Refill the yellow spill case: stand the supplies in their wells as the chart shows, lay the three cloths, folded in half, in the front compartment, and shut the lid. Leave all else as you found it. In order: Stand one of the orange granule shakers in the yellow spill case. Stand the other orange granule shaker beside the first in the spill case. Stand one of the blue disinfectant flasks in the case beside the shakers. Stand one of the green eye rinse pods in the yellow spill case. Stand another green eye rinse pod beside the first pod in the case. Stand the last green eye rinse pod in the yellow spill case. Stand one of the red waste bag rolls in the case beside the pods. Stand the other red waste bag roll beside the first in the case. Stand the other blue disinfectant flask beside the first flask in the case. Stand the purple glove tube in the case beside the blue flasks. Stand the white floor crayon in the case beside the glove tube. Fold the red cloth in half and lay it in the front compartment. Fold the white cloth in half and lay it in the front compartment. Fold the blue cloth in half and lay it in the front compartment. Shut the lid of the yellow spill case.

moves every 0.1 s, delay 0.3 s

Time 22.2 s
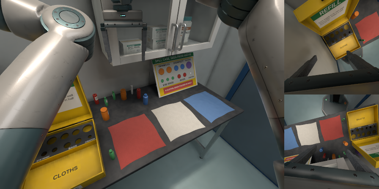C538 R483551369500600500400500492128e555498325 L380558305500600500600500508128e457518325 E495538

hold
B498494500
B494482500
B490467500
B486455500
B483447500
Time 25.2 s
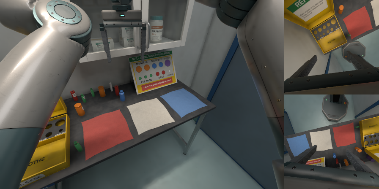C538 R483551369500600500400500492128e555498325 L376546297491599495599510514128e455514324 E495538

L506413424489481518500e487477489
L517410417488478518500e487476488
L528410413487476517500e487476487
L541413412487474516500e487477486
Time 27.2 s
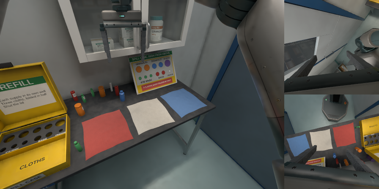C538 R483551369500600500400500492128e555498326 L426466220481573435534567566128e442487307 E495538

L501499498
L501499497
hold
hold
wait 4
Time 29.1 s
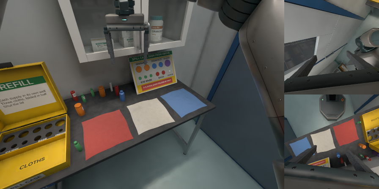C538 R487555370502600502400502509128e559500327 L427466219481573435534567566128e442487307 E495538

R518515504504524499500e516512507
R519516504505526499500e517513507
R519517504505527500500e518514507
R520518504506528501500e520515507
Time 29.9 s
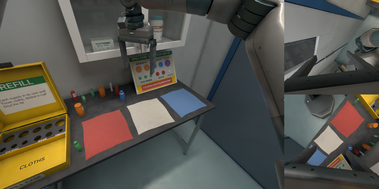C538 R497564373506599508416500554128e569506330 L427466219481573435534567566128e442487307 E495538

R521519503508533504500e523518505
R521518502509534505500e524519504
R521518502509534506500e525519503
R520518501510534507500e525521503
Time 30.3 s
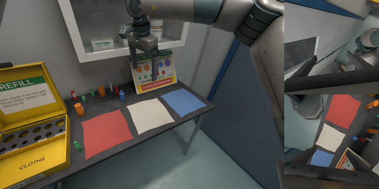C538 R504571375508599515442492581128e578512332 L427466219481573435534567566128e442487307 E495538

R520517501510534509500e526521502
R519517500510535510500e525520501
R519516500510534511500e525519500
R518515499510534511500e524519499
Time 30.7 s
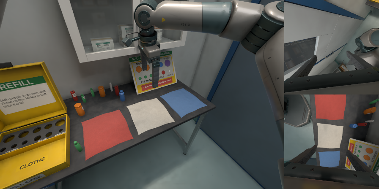C538 R511577376508597522476480595128e586518333 L427466219481573435534567566128e442487307 E495538

R517514499509533512500e524520499
R516512498509533513500e523519498
R516512497509532514500e524519497
R514511496509531515500e523518496
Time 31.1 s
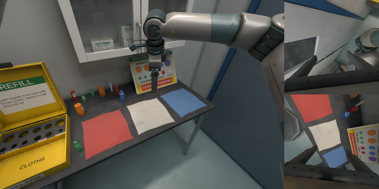C538 R517582376507595530515469594128e594523332 L427466219481573435534567566128e442487307 E495538

R514510496509530515500e522518496
R513509496508529515500e521518496
R512507495508527515500
R511507495507526515500
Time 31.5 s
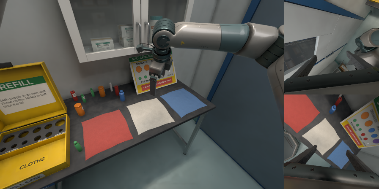C538 R522586376504593538550466579128e602529331 L427465219481573435534567566128e442487307 E495538

R510506495507524516500
R509505495506523516500
R508504494506522515500
R508503494505520514500
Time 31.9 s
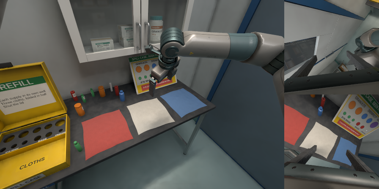C538 R526589375501589545576470557128e608533329 L427466219481573435534567566128e442487307 E495538

R507503494505518513500
R506502494504516512500 L499500498
R505502494504515512500
R504501495503513511500
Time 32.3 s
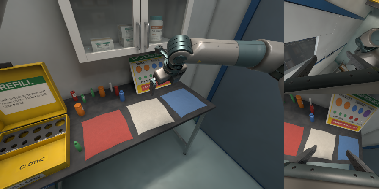C538 R528590374498587550590480538128e612536328 L427466219481573435534567566128e442487307 E495538

R504501495503511509500
R503500496502509508500
R502500496502508506500
R501499497501506505500
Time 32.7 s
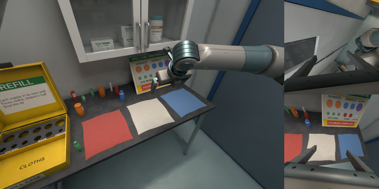C538 R530591372496584554598492520128e617540326 L427466219481573435534567566128e442487307 E495538

R500499497501504503500
R500499498
R500499498500501501500
hold
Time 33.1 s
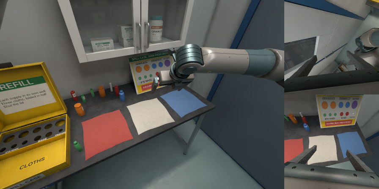C538 R531592371495582556599498512128e618542325 L427466219481573435534567566128e442487307 E495538

hold
hold
hold
R499499498
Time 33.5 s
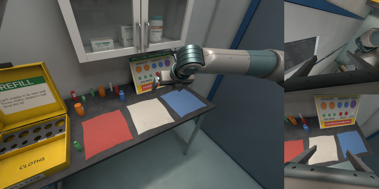C538 R531592371494582557599500510128e619542325 L427466219481573435534567566128e442487307 E495538

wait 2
R499500498 L499502498
R499507498e499505500 L499508498e500510502
R499516499e499514500 L499517499e500519502
R499526499e499524500 L499526499e500528503
R499531499e500530501 L499532499e499533504
R499532499e500532501 L499533499e499534504
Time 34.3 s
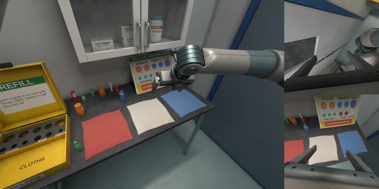C538 R531592371494582556599500510128e619542325 L427466219481573435534567566128e442488308 E495538

R499530499e500531501 L499531498e499533503
R500528499e500531500 L499529498e500531502
R500526499e500529500 L499527498e500530501
R500520499e499525500 L499522498e500526498
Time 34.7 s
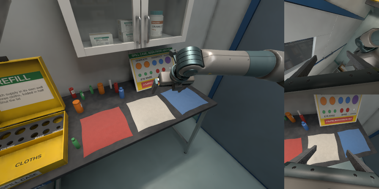C538 R531593371494582556599500510128e619543325 L427467219481573435534567566128e442489308 E495538

R499512499 Le500518498
hold
hold
hold
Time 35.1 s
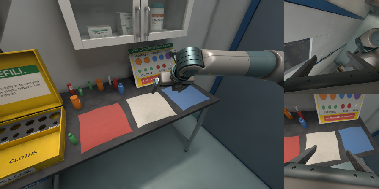C538 R531593371494582556599500510128e619542325 L427467219481573435534567566128e442488308 E495538

hold
hold
B500499503
B501498511
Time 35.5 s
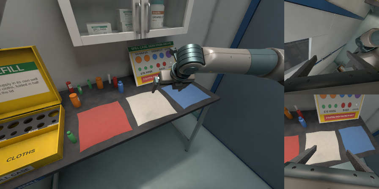C538 R531591371494582556599500510128e619541325 L427465219481573435534567566128e442487307 E495538

B502497523
B503495535
B505493546
B506492555
B506491563
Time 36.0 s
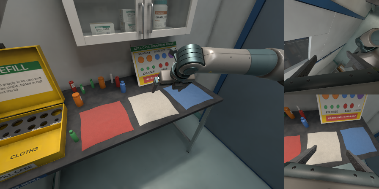C538 R531591371494582556599500510128e617541327 L427465219481573435533567566128e440487307 E495538

B507490569
B508490575
B508489579
B508489580
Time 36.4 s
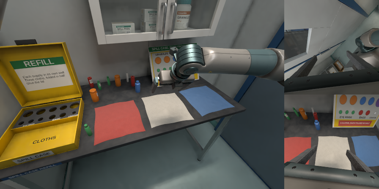C538 R531591371494582556599500510128e616541328 L427465219481573435534567566128e440487306 E495538

B508489579
B508489577
B507490574
B507491568
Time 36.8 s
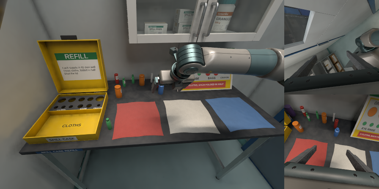C538 R531591371494582556599500510128e616541329 L427465219481573435534567566128e440487306 E495538

B506492561
B505492552
B504494542
B503495531
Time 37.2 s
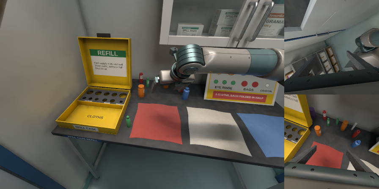C538 R531591371494582556599500510128e619541325 L427465219481573435534567566128e442487307 E495538

B502497520
B500499509
hold
hold
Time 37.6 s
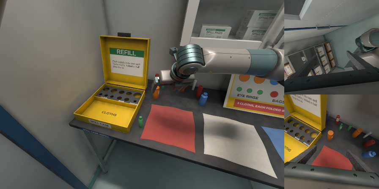C538 R531591371494582556599500510128e618541325 L427466219481573435534567566128e441487307 E495538

hold
hold
E501500
E507496
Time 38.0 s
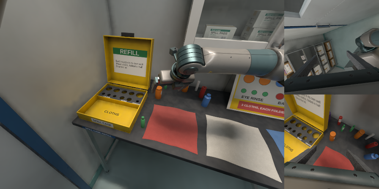C538 R531591371494582557599500510128e619541325 L427466219481573435534567566128e442487307 E495538

E513491
E513491
hold
hold
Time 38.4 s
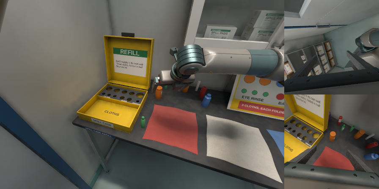C538 R532591371494582556600500510128e619541324 L427466220481573435534567566128e442487308 E495538

hold
hold
hold
hold
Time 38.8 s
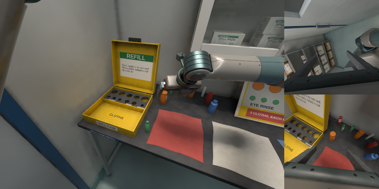C536 R538592369497582557600500505128e624542318 L426466223478573436537567564128e446488310 E498536

R499500502500499500496
R500502506501497500487
R500506511501495500500
R500509516502493500487
R500511522503491501500
R501514527503489501484
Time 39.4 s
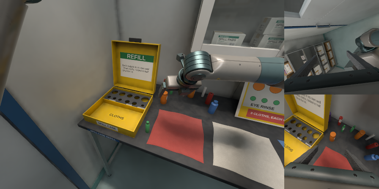C536 R538593371496582557600500508115e624543318 L426466223478573436537567564128e446488310 E498536

R501516531504487501500
R501518535504486501484
R500520537505485501500e510520494
R500521537505486501492e507519496
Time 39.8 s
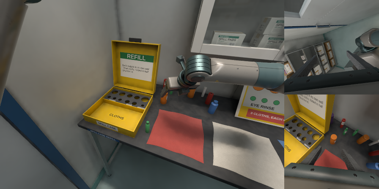C536 R538597379489581558598501518086e627548316 L426466223478573436537567564128e446488310 E498536

R498522536504487501500e501517500
R496524533503490501500e498518503
R494525530502493501500e494517506
R493526525502496500500
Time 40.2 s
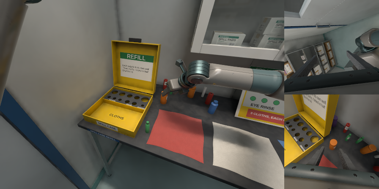C536 R539603389480578559595500532062e629553315 L426466223478573436537567564128e446488310 E498536

R492523520
R492520516
R493515512
R495511509
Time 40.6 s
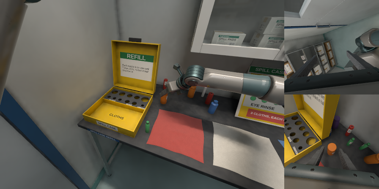C536 R537611398475577559592500539062e628557316 L426466223478573436537567564128e446487310 E498536

R496507505
hold
hold
hold
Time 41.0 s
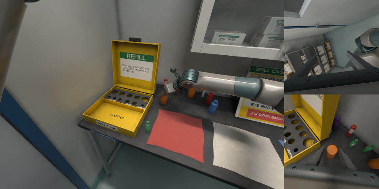C536 R535616403475577559592500539062e625561319 L426466223478573436537567564128e446487310 E498536

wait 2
R500499499500500500496
R501499500
R501499500500500500496
hold
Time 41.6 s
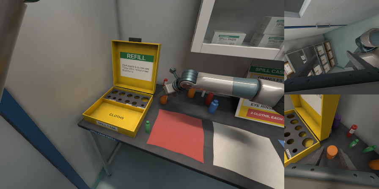C536 R535617403475577559592500539062e625561319 L426466223478573436537567564128e446487310 E498536

R500498499500500500496
hold
R500498499500500500496
hold
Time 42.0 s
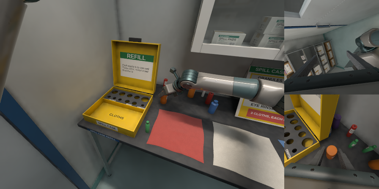C536 R535617403475577559592500539050e625561319 L426466223478573436537567564128e446487310 E498536

R499499499500500500496
hold
R499499499500500500496
hold
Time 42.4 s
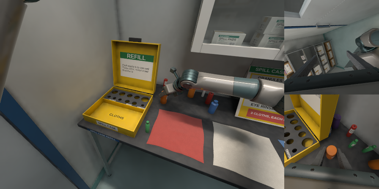C536 R536617403475577559592500539042e625561319 L426466223478573436537567564128e446487310 E498536

hold
R499495498
R499490497
R498483496
R498477495
R496472494
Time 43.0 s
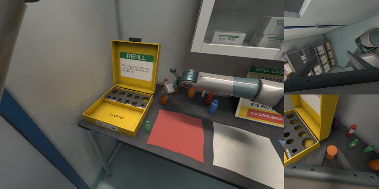C536 R536616403475577559592500539041e625561319 L426466223478573436537567564128e446487310 E498536

R493469491501499500500e498483501
R484469485500497500500
R475470478500494500500
R467474474500493500500
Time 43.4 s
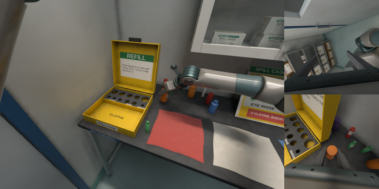C536 R535611402475577559592500539041e625559319 L426466223478573436537567564128e446487310 E498536

R462477472500492500500
R458482478500492500500
R455486485500492500500e473490517
R453491497500493500500e468493520
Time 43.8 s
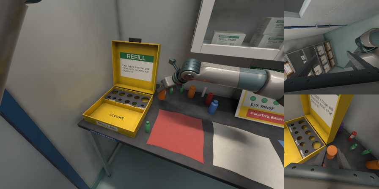C536 R528602396471576558590500544041e623553320 L426466223478573436537567564128e446488310 E498536

R451494507500494500500e463494522
R449497513500494500500
R449498517501495500500
R449499518501495500500
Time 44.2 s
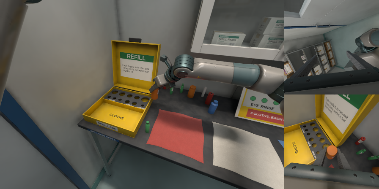C536 R514598392467577555586500551041e614550326 L426466223478573436537567564128e446488310 E498536

R449498518501495500500
R449498518501495500500
R449498518501495500500e453499516
R449499518501495500500
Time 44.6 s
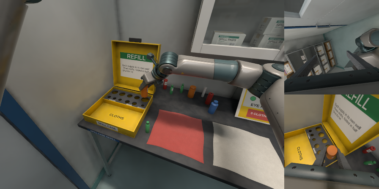C536 R498597398464577553583500556041e600550333 L426466223478573436537567564128e446488310 E498536

R450499518500495500500
R450498518500495501500
R450498519500496501500
R451499520501496501500
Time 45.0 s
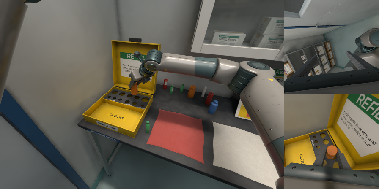C536 R483597404461577551579500561041e585549338 L426466223478573436537567564128e446487310 E498536

R452501522501497500500
R454502524
R456504525501499500500
R463507523
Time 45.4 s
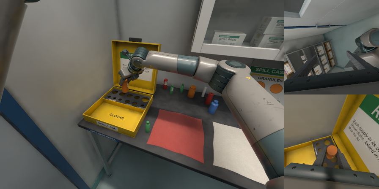C536 R469597409459577549577500564041e574550340 L426466223478573436537567564128e446487310 E498536

R471511519
R481515513
R489517508
R495516504
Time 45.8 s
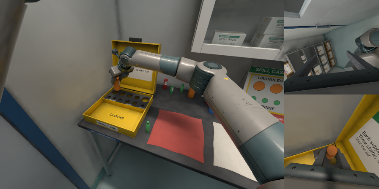C536 R454599418458577548575500566041e553553341 L426466223478574436537567564128e446487309 E498536

R498513501
R499509500
R500504499
hold
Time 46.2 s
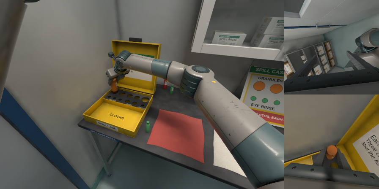C536 R450604421458577549575500566041e549556341 L426466223478573436537567564128e446487309 E498536

hold
hold
hold
hold
R502498499
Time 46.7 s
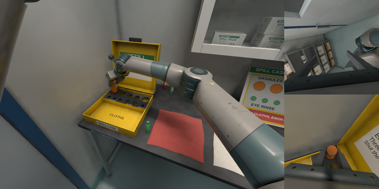C536 R449607421458577549575500566041e549557341 L426466223478573436537567564128e446487309 E498536

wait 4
R501499499
R502500499
R502501499
R502503498
R501504498
R501504498
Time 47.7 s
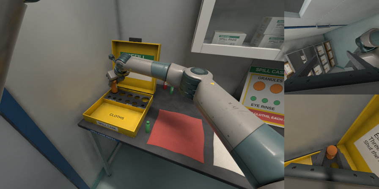C536 R450607421458577549575500566041e549557341 L426466223478573436537567564128e446487309 E498536

R500504499
R500504499
R500505499
R501506499
